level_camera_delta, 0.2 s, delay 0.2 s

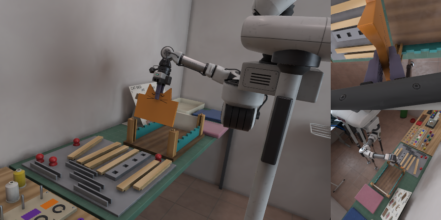R -9 270 1178, -12 97 -22, 47 25 84, 12. Base. Camera 1318, 3 27 96, 99 -10 0

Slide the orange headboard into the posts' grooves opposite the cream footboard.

R500514500499500500488 B500500500
